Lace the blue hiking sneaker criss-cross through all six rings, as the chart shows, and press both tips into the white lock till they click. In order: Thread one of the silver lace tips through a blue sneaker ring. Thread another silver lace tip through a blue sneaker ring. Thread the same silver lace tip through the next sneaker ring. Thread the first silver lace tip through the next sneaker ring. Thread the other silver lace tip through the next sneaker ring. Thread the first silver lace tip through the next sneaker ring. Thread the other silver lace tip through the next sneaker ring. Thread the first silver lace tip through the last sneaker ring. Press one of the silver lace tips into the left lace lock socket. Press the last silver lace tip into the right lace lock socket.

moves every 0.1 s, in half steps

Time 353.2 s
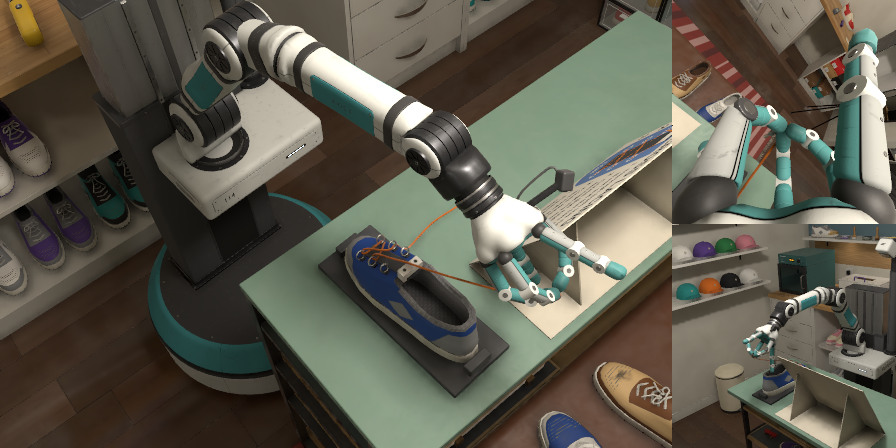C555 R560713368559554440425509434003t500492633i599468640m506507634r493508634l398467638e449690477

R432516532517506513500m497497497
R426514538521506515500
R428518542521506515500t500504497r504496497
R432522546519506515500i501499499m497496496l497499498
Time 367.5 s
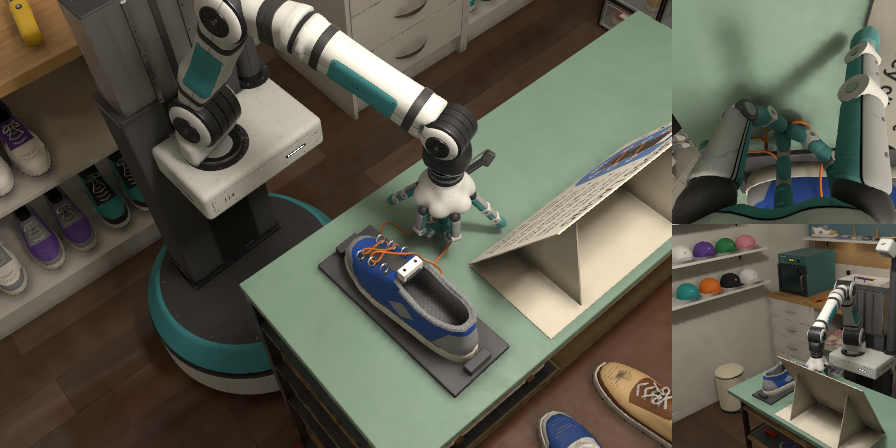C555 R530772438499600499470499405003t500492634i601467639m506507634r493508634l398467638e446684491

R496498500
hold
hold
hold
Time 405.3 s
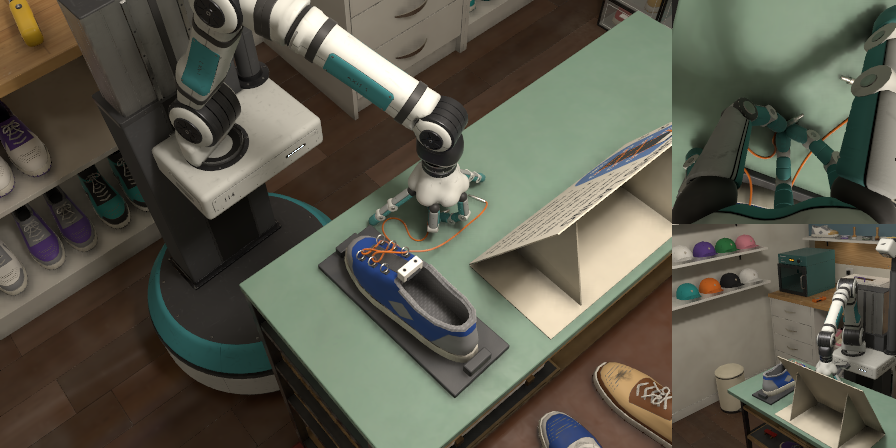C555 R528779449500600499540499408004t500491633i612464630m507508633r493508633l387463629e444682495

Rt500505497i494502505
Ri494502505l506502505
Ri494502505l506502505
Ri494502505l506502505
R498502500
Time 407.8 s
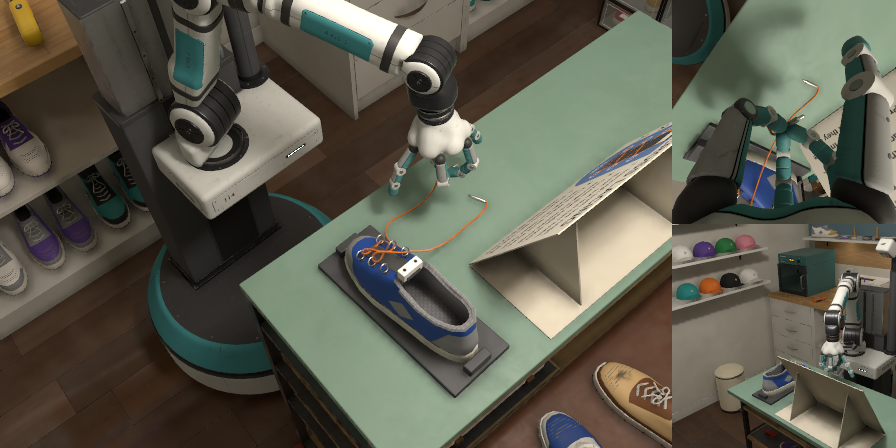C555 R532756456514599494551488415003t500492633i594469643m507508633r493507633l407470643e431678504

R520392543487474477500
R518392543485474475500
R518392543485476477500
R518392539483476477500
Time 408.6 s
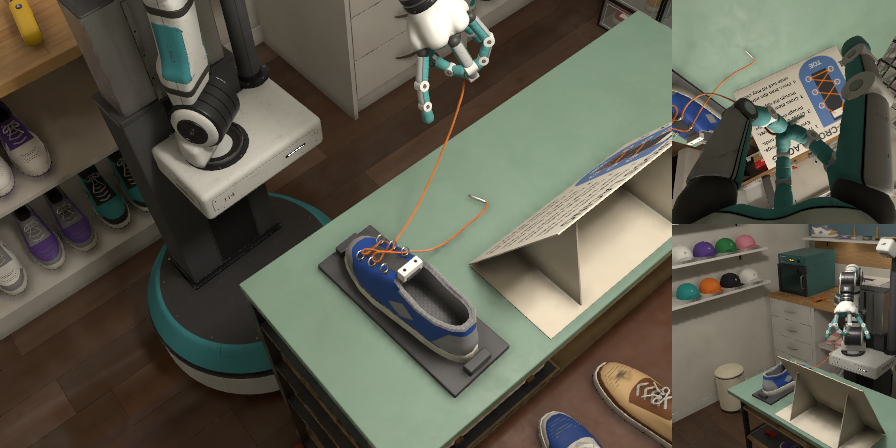C555 R540706467550584480572447455003t500492633i594469643m507508633r493507633l407470643e415676511

R478408427458460498500
R476414421458462500500
R468428416458468506500
R457442408458472510500
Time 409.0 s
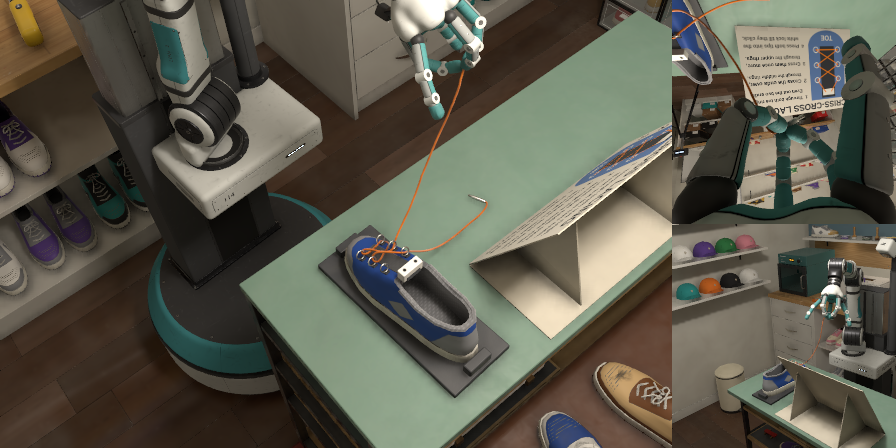C555 R536689452556578471579440491003t500492633i594469643m507508633r493507633l407470643e416676511

R447454403461476514500
R443462399463478516500
R441468397463480518500
R439474397463480522500
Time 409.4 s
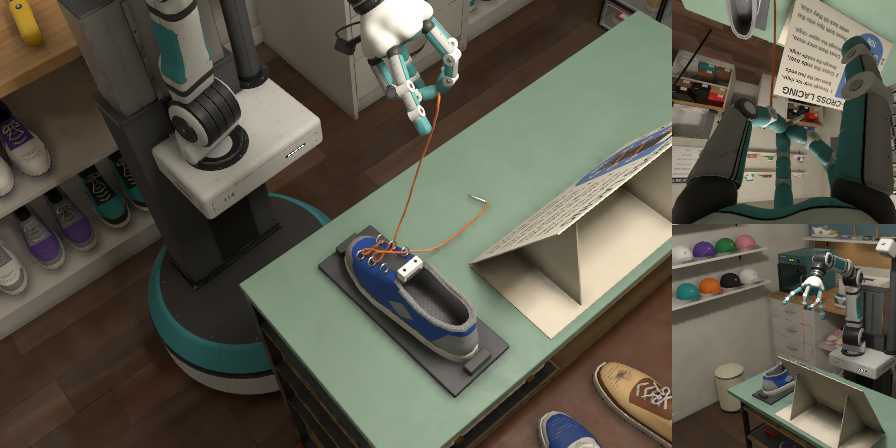C555 R523678427553574458585454527003t500492633i594469643m507508633r493507633l407470643e417676509

R437486401463478526500
R437498405465476528500
R435510411466472532500
R434516415466470536500
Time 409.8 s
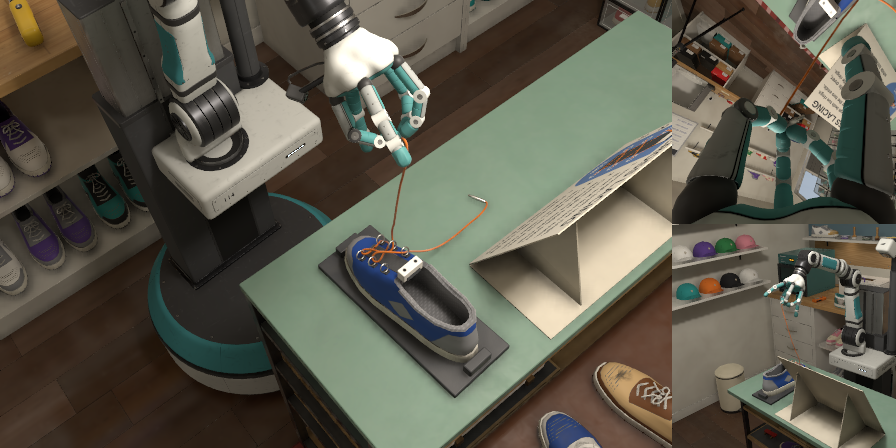C555 R510678405547572449583483552003t500492633i594469643m507508633r493507633l407470643e419676506

R432520415466470538500
R436522415468470538500
R446526417470470538500
R462528420474470535500
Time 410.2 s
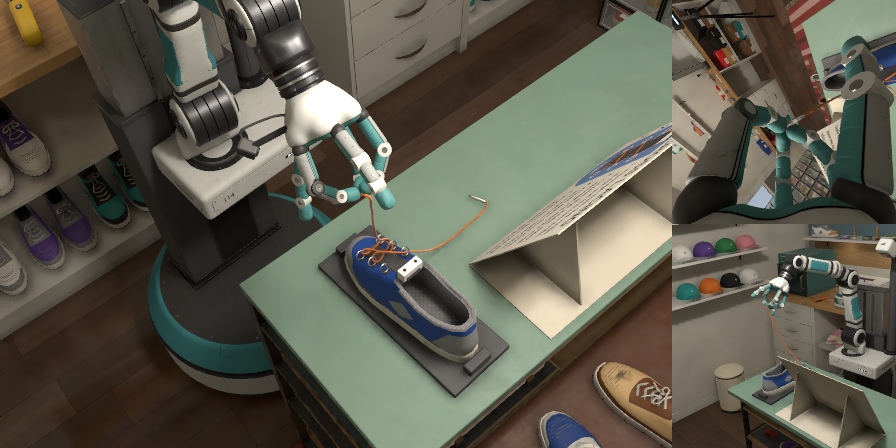C555 R496682386540571442568520571003t500492633i594469643m507508633r493507633l407470643e420676502

R488532425478470533500
R512536427479472529500
R526542431481472527500
R528542430483470527500
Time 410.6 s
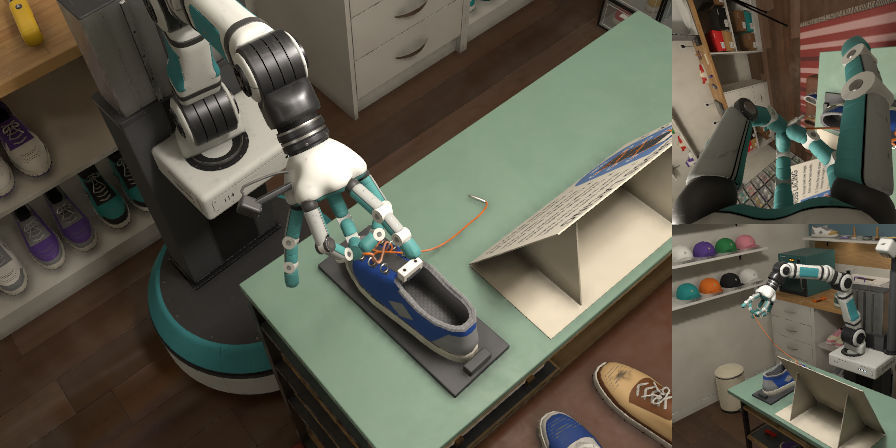C555 R497691370536571440543545579003t500492633i594469643m507508633r493507633l407470643e426679491

R529542432483472525500
R527544435485474523500
R521548443489480519500
R515556451495488512500
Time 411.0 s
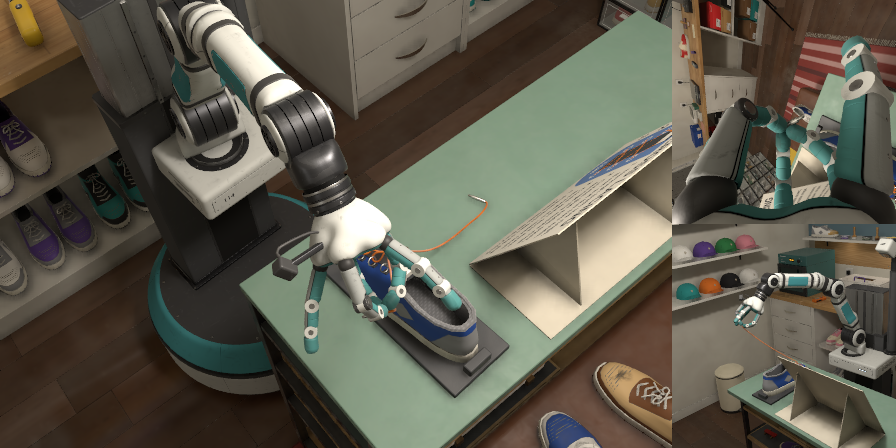C555 R503702355535572440518558580003t500492633i594469643m507508633r493507633l407470643e433684478

R510560457498494506500
R506564460500498504500
R506566462500500504500
R508566462500498504500
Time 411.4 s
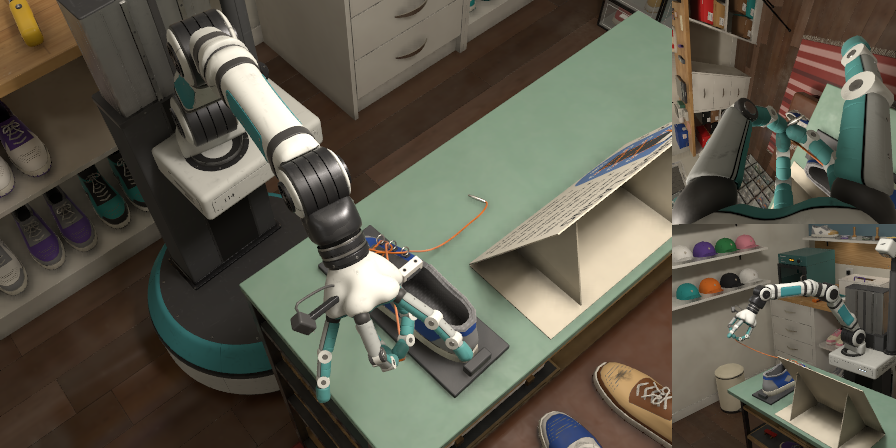C555 R505714347534573441513559580003t500492633i594469643m507508633r493507633l407470643e437689471

R508562464
R506558466500500502500
R503544474500500502500
R501528484500500502500
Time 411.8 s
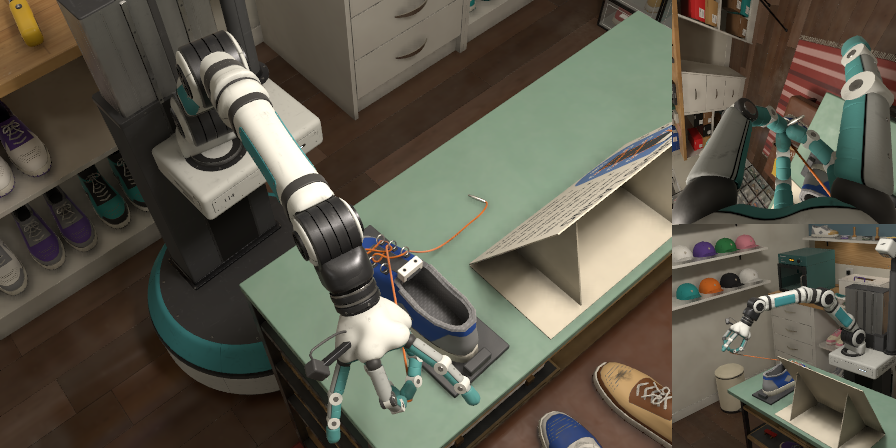C555 R507729338532575442510558580003t500492633i594469643m507508633r493507633l407470643e439694464

R500512494
hold
hold
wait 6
R498496502
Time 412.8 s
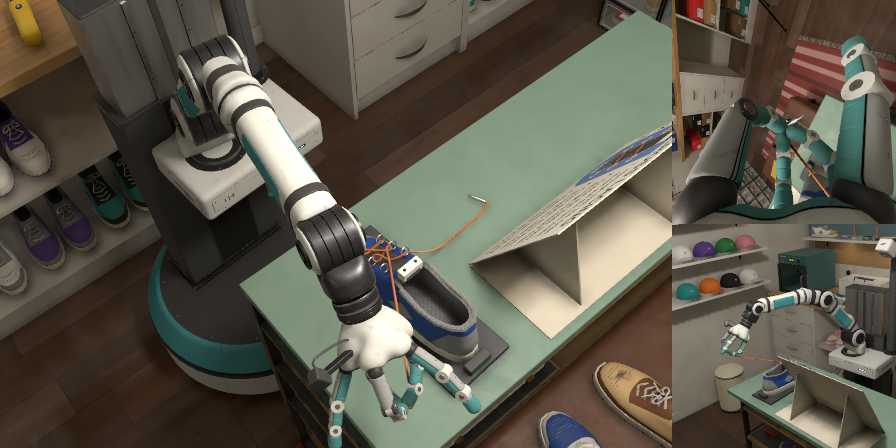C555 R508731337532575442510559580003t500492633i594469643m507508633r493507633l407470643e440695463

hold
hold
hold
R494510500502500500500
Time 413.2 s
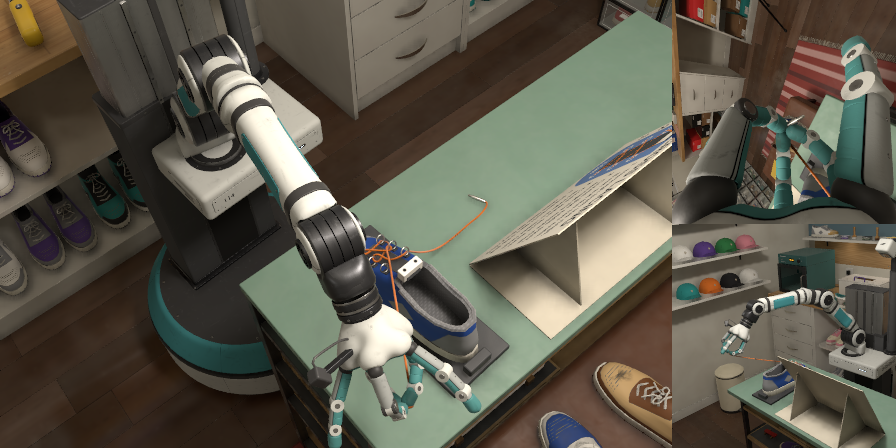C555 R508731337532575442510559580003t500492633i594469643m507508633r493507633l407470643e440695463

R490528497504502502500
R484550493506504502500
R478568493510506501500
R472572495510506503500
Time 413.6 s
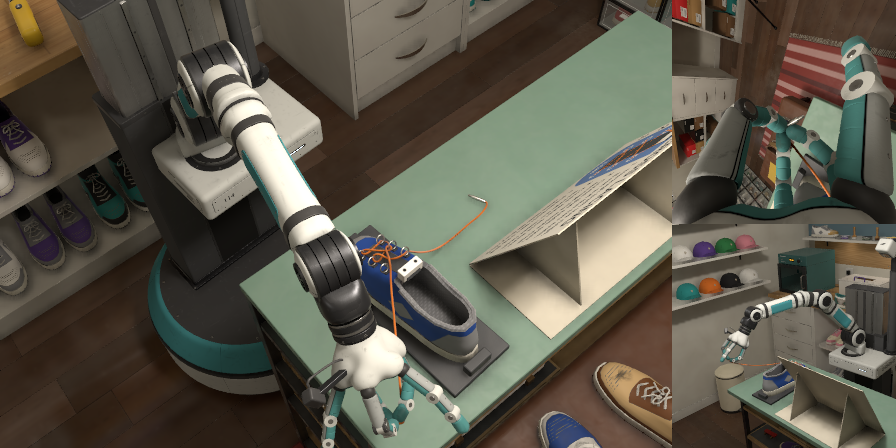C555 R504741336530578445512555583003t500492633i594469643m507508633r493507633l407470643e440696461

R466566500510506503500
R450546511510508503500
R435526523508510502500
R424512534506510502500
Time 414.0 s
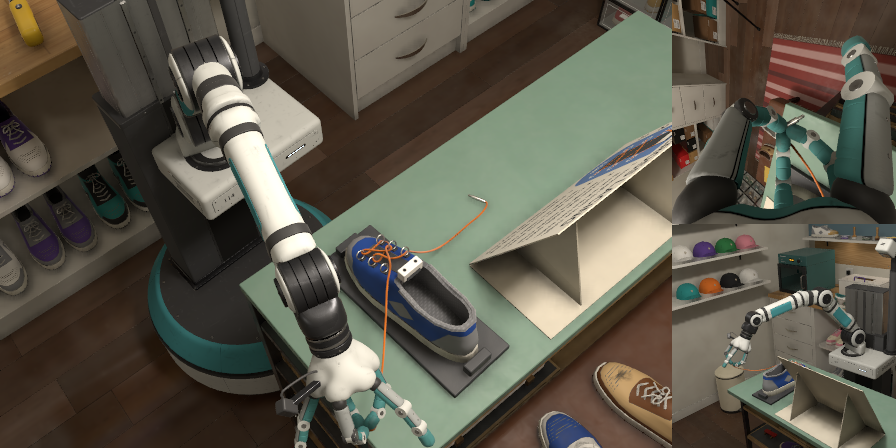C555 R492753339524582449517548586003t500492633i594469643m507508633r493507633l407470643e436694463

R416506538506510504500
R412506541506510504500
R412506541506510502500
R414506541506510502500
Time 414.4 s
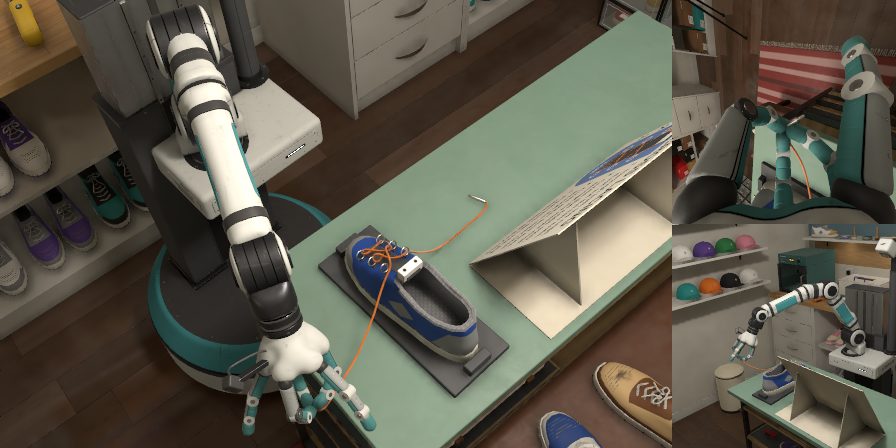C555 R472755348519585451522545586003t500492633i594469643m507508633r493507633l407470643e428686473

R422506542508512502500
R452502547510512497500
R487498551512510491500
R521494553511508487500
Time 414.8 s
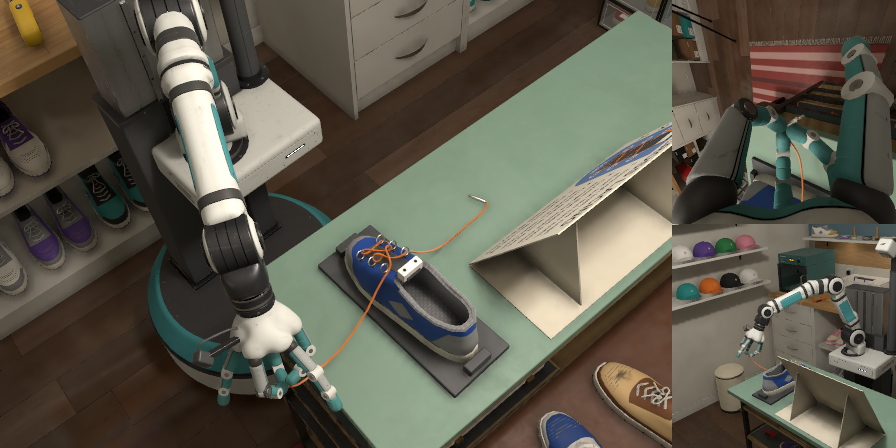C555 R465756358519587455531538587003t500492633i594469643m507508633r493507633l407470643e424682481

R545490554513508483500
R557488557515508479500
R559488559517510479500
R555482561515514479500
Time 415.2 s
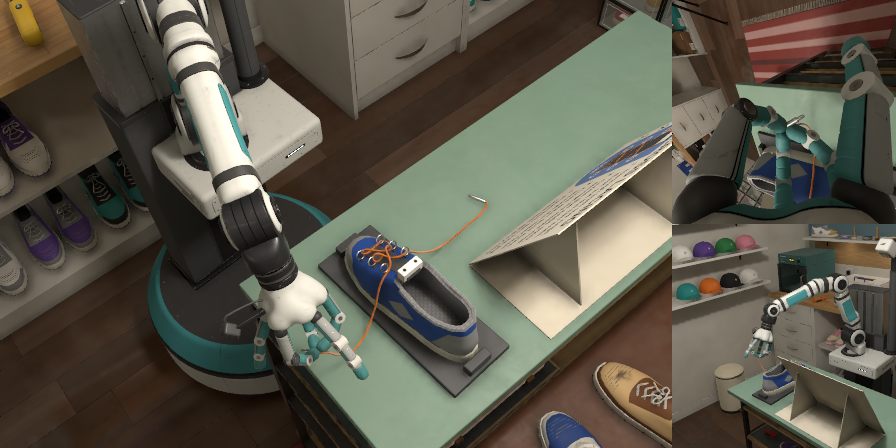C555 R478754371529588463543523588003t500492633i594469643m507508633r493507633l407470643e424680487

R549476560513520477500
R545470560513524475500
R541466558511526475500
R541464556511526475500
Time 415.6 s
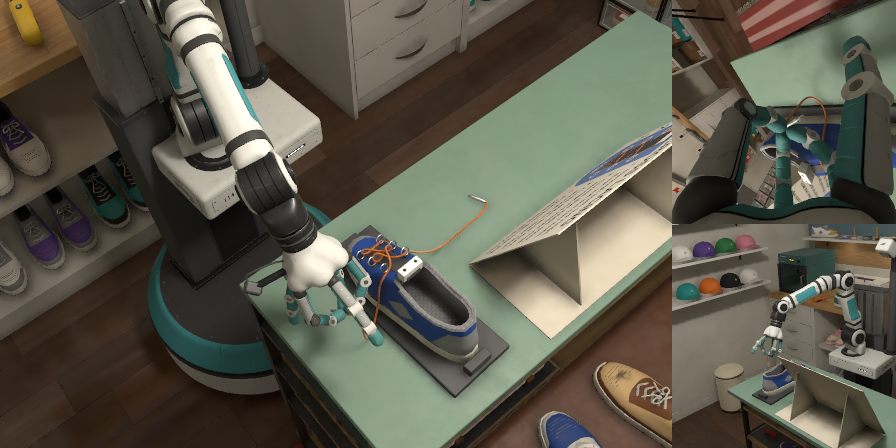C555 R489747384538585464561506579003t500492633i594469643m507508633r493507633l407470643e421677496

R541466556509524476500
R541474550501512476500
R542482546493496474500
R544490540485484475500
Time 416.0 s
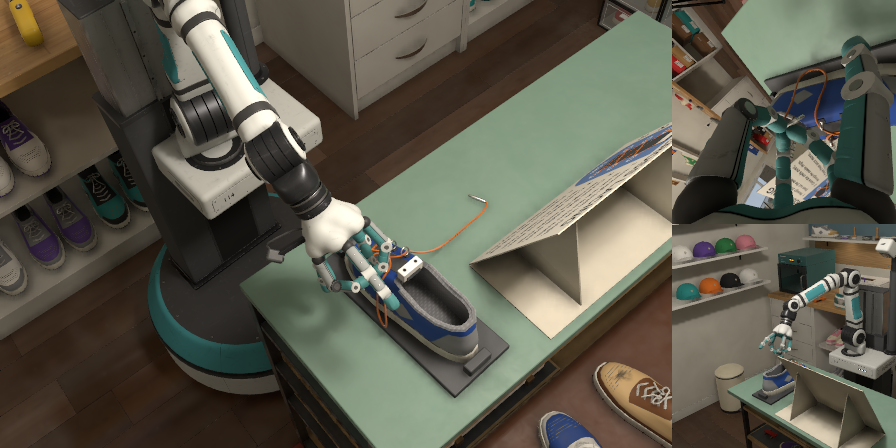C555 R499742395552576461565495576003t500492633i594469643m507508633r493507633l407470643e418676506

R542496534479478479500
R533502526479480485500
R525506519485486489500
R517510513494492492500
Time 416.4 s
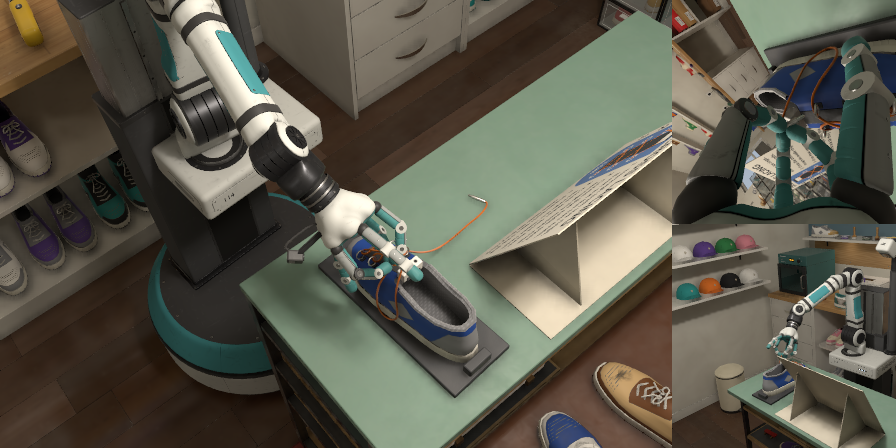C555 R507743400564565459555499584003t500492633i594469643m507508633r493507633l407470643e415676510

R511512509
R506512506
R502508504
hold
